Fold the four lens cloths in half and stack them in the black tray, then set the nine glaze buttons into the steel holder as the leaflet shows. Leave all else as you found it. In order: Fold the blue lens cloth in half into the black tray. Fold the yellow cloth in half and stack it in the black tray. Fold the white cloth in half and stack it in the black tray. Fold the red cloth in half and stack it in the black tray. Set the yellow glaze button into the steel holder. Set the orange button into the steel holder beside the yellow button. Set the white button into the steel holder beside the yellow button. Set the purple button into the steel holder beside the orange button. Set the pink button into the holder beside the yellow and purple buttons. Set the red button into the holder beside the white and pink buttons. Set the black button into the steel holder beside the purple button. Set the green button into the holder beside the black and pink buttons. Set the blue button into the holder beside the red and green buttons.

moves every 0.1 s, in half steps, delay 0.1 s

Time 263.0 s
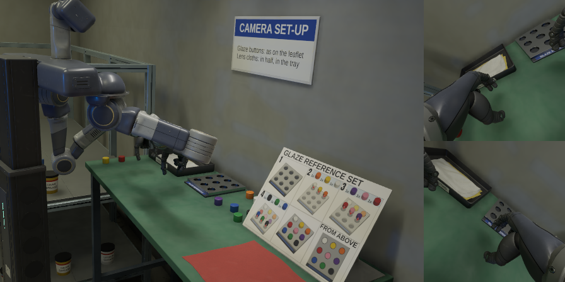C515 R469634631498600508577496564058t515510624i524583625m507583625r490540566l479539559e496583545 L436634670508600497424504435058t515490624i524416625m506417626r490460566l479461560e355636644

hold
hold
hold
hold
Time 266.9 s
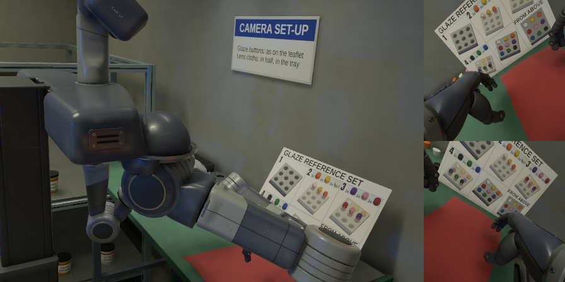C515 R541634478499600509588496548058t515510624i524583625m507583625r490540566l479539559e551583390 L516634523507600495413503451058t515490624i524416625m506417626r490460566l479461560e431636513

B497483497
B498490498
hold
hold
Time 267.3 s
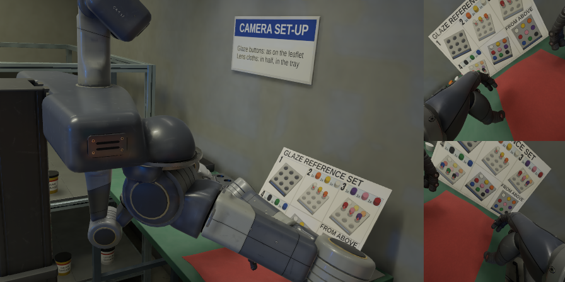C515 R543634473499600509588496548058t515510624i524583625m507583625r490540566l479539559e552583384 L519634517507600495413503452058t515490624i524416625m506417626r490460566l479461560e434636509

R496508503 L496510503
R500520500 L498520500
R501534496 L502532498
R501542496 L502542498
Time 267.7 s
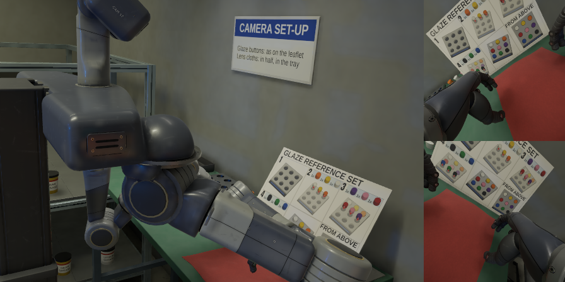C515 R543639474499600509588496548058t515510624i524583625m507583625r490540566l479539559e551586384 L519638518507600495412503452058t515490624i524416625m506417626r490460566l479461560e431637505

R504546497500500500500 L500548500
R502544500e496510499 L500546502
R500536500e498508500 L499538504
R500526500498498500500 L498528502
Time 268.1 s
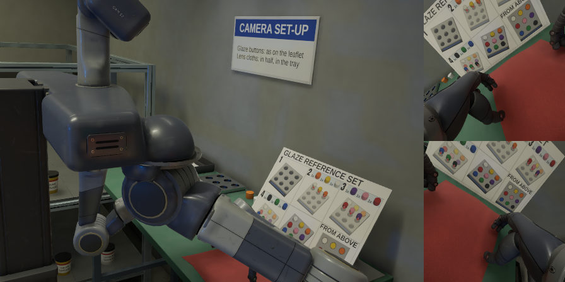C515 R544648473499600508588497548058t515510624i524583625m507583625r490540566l479539559e550589383 L519648518506600495412503452058t515490624i524416625m506417626r490460566l479461560e426637498

R500518500 L500518500
R498514498500500500500 L498512500
R498510498 L498510498
R498506500 L498506498
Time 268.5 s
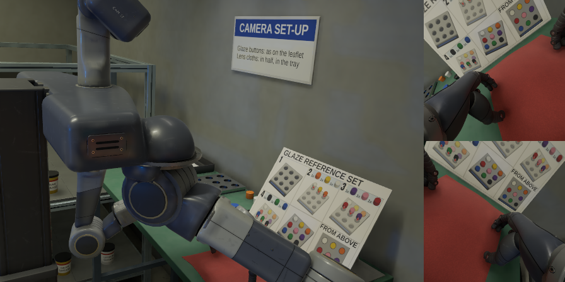C515 R544652473499600508588497548058t515510624i524583625m507583625r490540566l479539559e549591383 L519652518507600495413503452058t515490624i524416625m506417626r490460566l479461560e424637496

R498504500 L498504500
hold
L498502500
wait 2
Rt501505500i499497500m500498500 Lt500496500i500502500m500502499
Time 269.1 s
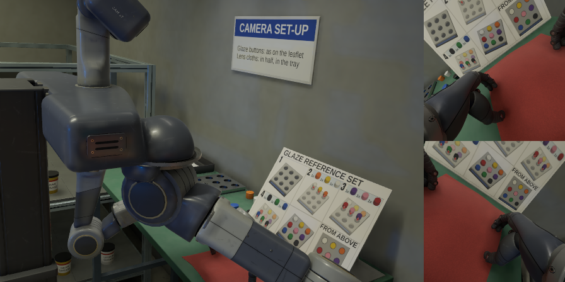C515 R544652473499600508588497548058t515510624i524583625m507583625r490540566l479539559e549591383 L519652518507600495413503452058t515490624i524416625m506417626r490460566l479461560e424637496

R498500500t501516499i499492500m500493499r500500498l500501498 Lt501486499i499507500m500507499r500500498l500500498
Rt502526496i499487499m499488498r500500497l501500497 Lt500495500i500502500m500502500r500501500l501500500
Rt500499500i500501500m500500501r500500501l500500501 Lt501483498i499507499m500507499r500500498l500500499
Rt499492501i501502500m500501501r500500502l500500502 Lt500498500i500502500m500501500r500500501l500500501
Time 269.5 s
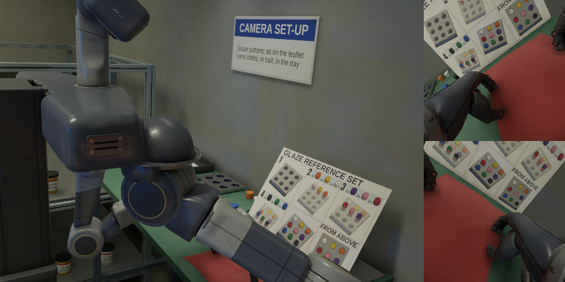C515 R544652473499600508588497548031t516528622i523574625m506575624r490540564l479539557e549591383 L519652518506600495412503452048t515484624i523421625m506422625r490460565l479461559e424637496

R498500500t499488502m500503501l500500502 Lt501489499i500506499m500505499r500499499l500500499
Rt500495501 Lt500505501i501499500m500498501r500500501l500500501
Rt500495501 Lt499505501r500500501
Rt500502500i499499500m500499500 Lt500499500i500501500m500501500
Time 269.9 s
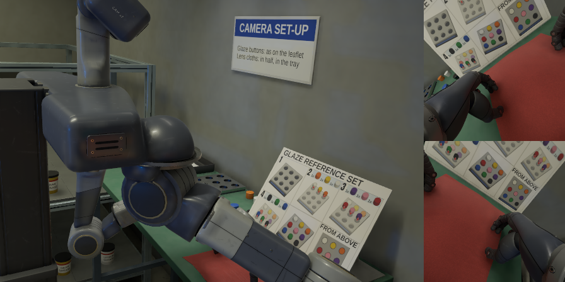C515 R544652473499600508588497548043t515519624i524578625m506577625r490540566l479539559e549591383 L519652518507600495413503452042t515481624i524424625m506423625r490460565l478461559e424637496

Rt501512498i499494500m500494499r500500498l500500498 Lt500489499i499506500m500506499r500500498l501500498
Rt501521496i499490499m500490498r500500497l501500497 Lt500498500i500501500m500501500r500500501l501500500
Rt501522495i499489499m500489498r500500497 Lt500489499i500504500m500504500r500500499l500500499
Rt500510498r500500497l501501497 Lt500504501i500498501m500499501r500500501l500500501
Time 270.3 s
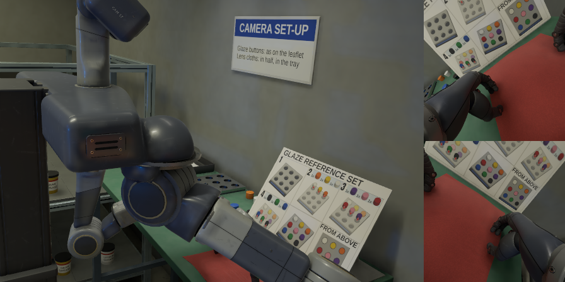C515 R544652473499600508588497548015t516538621i523568624m506568623r490540563l479539557e549591383 L519652518507600495412503452036t515478624i524427625m506426625r490460565l479461559e424637496

Rt499484504i501504501m500504502r500500502l500500502 Lt500502500i500501500m500502500
Ri501506501r500500502l500500502 Lt500491498i500503499m500504499r500499500
Rt499485503l500499502 Lt501482496i499509498m500508498r500500497l500500497
Rt499491501m500503501r500500502l500500502 Lt501480496i499508499m500508498l501500497
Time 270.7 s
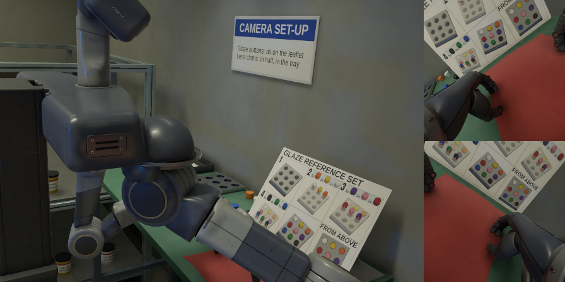C515 R544652473499600508588497548029t515527624i524571625m506571625r490540565l479539558e549591383 L519652518506600495412503452025t515471623i523431624m506431624r490459565l479461559e424637496

Rt499492500 Lt501489498m500504499r500500497
Rt499492501m500502501 Lt499515503i501494502m500494502r500500502l500500502
Rt500493501 Lr500500502l500500502
Rt500495501 Li501494501
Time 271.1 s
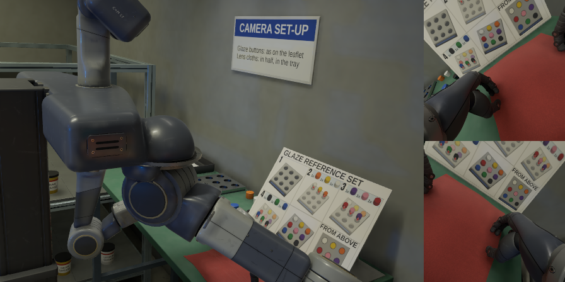C515 R544652473499600508588497548035t515522624i524572625m506571625r490540566l479539560e549591383 L519652518507600495413504452026t516472623i523430625m506430625r490460564l479461558e424637495

Rm501502500 Lt499508501r500500502l500500501
Lt500506501l500500501
Lt500507501
R498498500 L498500500
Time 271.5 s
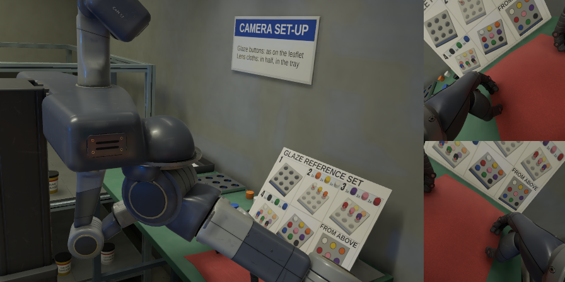C515 R544652473499600508588497548036t515521624i524572625m507573625r490540566l479539560e549591383 L519652519507600495413503452032t515476624i524429625m506428625r490460566l479461559e424637496

Rm499499500 Lt499507501
Rt500498500 L498500498
Rt501500500 Lt499506501
Rt500501500
hold
Rt500501500
Rt500502500
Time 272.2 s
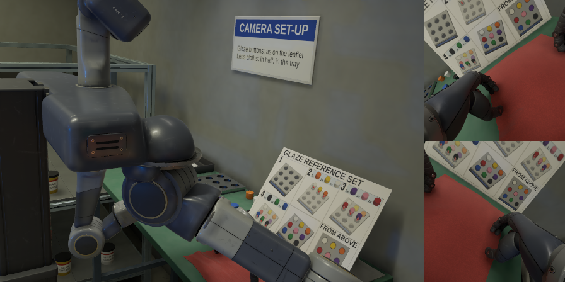C515 R544652473499600508588497548036t515520625i524572625m506572625r490540566l479539560e549591383 L520652518507600495413503452036t515479625i524429625m506428625r490460566l479461559e424637496

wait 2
R500498500t500502499 L500498500t500504500
R502496500500500502500t500497499i500504500m500504500 L502496500498500502500t500508500i500496500m500496500
R502496500t500496500 L502496500t500508500i500495500
R500496500498500502500i500504500m500504500 L500496500498500502500t500502500m500496500
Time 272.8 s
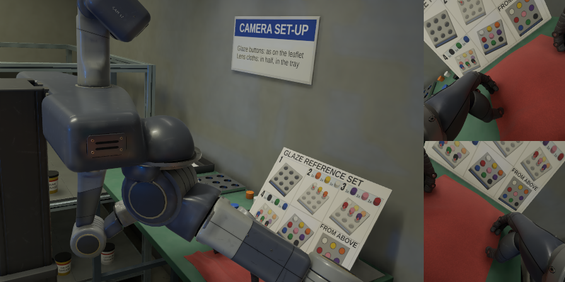C515 R545652473498600508588498548041t515519624i524575625m506575625r490540566l479539560e549590383 L520652518505600494412502452045t515486625i524425625m506425625r490460566l479461559e426637498

Rt500494500i500506500m500505500 Lt500501500i500494500m500494500
R498496498
R498498498i500503500 Li500497500
hold
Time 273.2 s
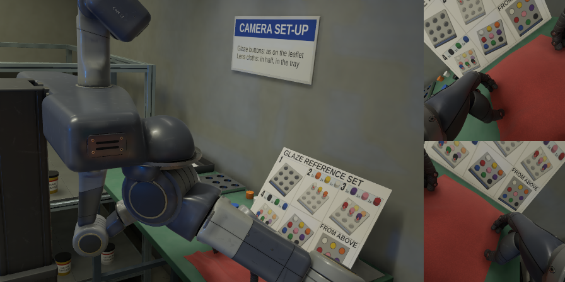C515 R545651473497600507588499548051t515513624i524580625m506580625r490540566l479539560e549590383 L520651518505600494412501452052t515486625i524420625m507419625r490460566l479461559e426637499

hold
Rt500496500i500503500m500504500 L498498500t500504500i500496500m500497500
Ri500504500m500505500 Lm500496500
hold
hold
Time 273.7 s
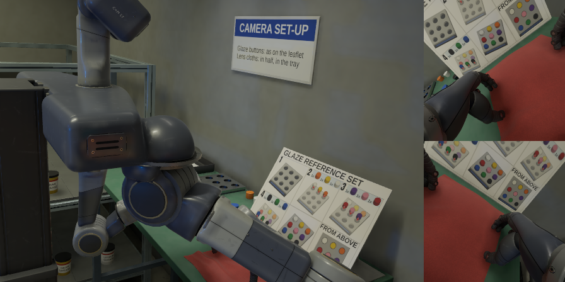C515 R545651473497600507588499548059t515510624i524584625m506585625r490540566l479539560e549590383 L520651518505600494412501452059t515490625i524416625m507416625r490460566l479461559e426637499

R498500500t500497500i500503500m500503500 Lt500504500i500496500m500496500
Rt500496500i500504500 L498502500
R498502500
Rm500501500 L498502498
R498502498 L498502498
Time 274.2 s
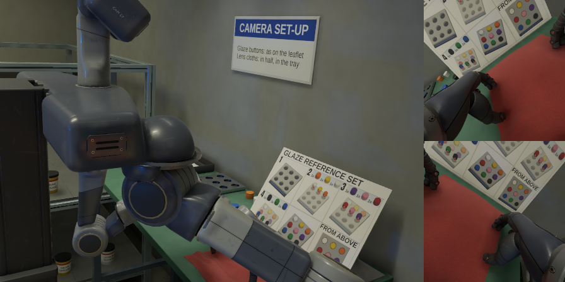C515 R545652473497600507588499548066t515506624i524587625m506587625r490540566l479539560e549590383 L520652519505600494412501452066t515493625i524413625m507412625r490460566l479461559e426637499

R498502498 L498502498
R498502500 L498504500
R498504500 L498504500
hold
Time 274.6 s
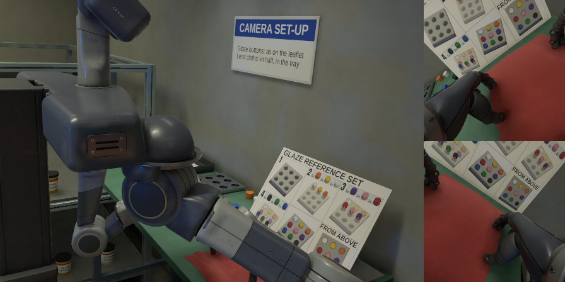C515 R545652473497600507588499548066t515506624i524588625m506587625r490540566l479539560e549591383 L520652518505600494412501452066t515494625i524412625m507412625r490460566l479461559e426637498

L498504500
hold
Lt501500499
Lm499500500
Rt500506500i500495500m500496500 Lt501497500i500504500m499504500
R498504500498500502500i500494500m500495500 Lt500494500i500505500m500505500
Rt500506500 L498502500498500502500t500493501i500505500
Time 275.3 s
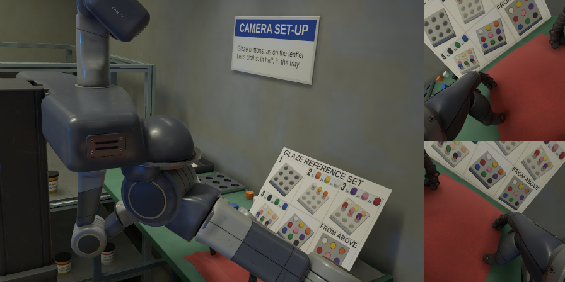C515 R545652473497600508588499548062t515509624i524585625m506587625r490540566l479539560e549591383 L520652518505600494412501452065t515494624i524415625m506413625r490460566l479461559e426637498

Rt500505500i500495500m500495500 Li500505500m500505500
R496504499498500502500t500505500i500495500 Lt500495500i500505500
Ri500495500 Li500505500m499505500
Rt500504500i500495500m500500501 Li500505500
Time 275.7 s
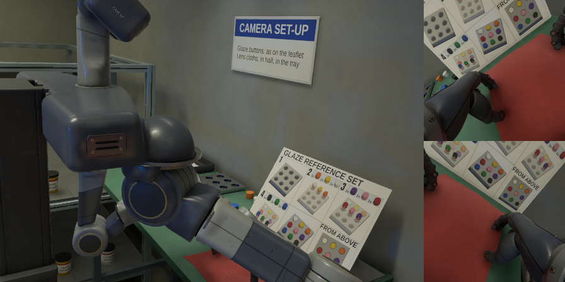C515 R545652474497600507588499548053t515514624i524578625m506586625r490540566l479539560e549591383 L520652519504600493412501452056t515489625i524421625m507415625r490460566l479461559e426637499

Rt500504500i500495500 Lt500496500i500505500m500505500
Ri500495500 Lt500496500i500505500
Rt500504500i500495500 Lt500496500i500505500m500505500
Ri500496500 Lt500496500i500505500m499500500
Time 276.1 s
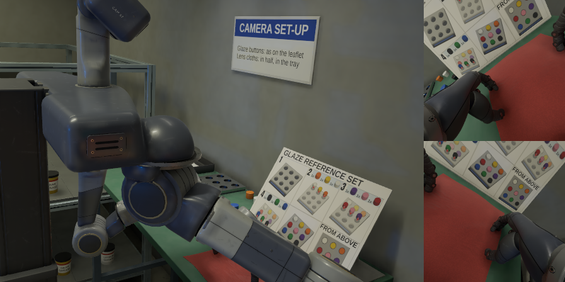C515 R545652473497600507588499548047t515518624i524572625m506587625r490540566l479539560e549591383 L520652518504600494412501452049t515486624i524427625m507416625r490460566l479461559e426637499

Rt500503500i500496500 Lt500496500i500505500
Rt500503500i500496500 Lt500496500i500506500
Rt500504500i500496500 Lt500495500i500506500
Ri500496500 Li500506500
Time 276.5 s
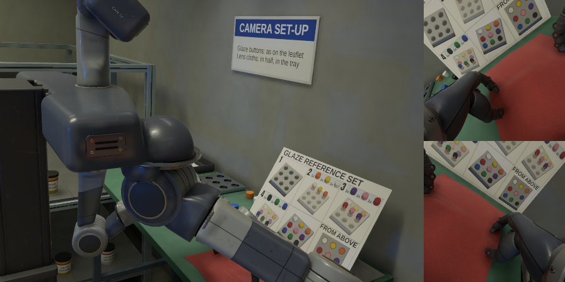C515 R545652473497600507588499548041t515521624i524567625m506587625r490540566l479539560e549591383 L520652518504600493412501452044t515483625i524434626m506415625r490460566l479461559e426637499

Rt500503500i500496500 Lt500495500i500506500
Rt500503500i500495500 Lt500494500i500506500
Rt500504500i500495500 Li500506500
R496504499t500504500i500495500 Lt500493499i500506499
